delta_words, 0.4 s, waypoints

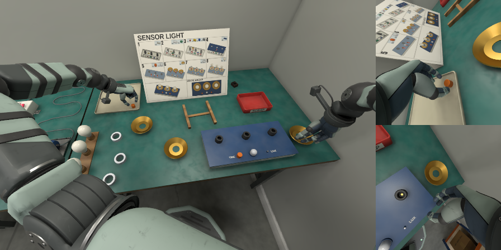R 395 446 264, -55 83 -11, 82 56 13, 26, tips 12 20 104, 20 59 105, 6 58 105, -8 34 55. L -270 511 504, 0 100 1, -79 0 -61, 16, tips 12 -20 104, 12 -60 106, 6 -36 62, -9 -34 55. Base. Head 22 54. Camera 546, 0 81 58, 100 0 0

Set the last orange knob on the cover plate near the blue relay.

R right 0 open 1t500500500i500501500m500500500r500500500 L right 1 down 16 near 1 tipaway 0 close 1t500500500i500500500m500500500r500500500 B500500500
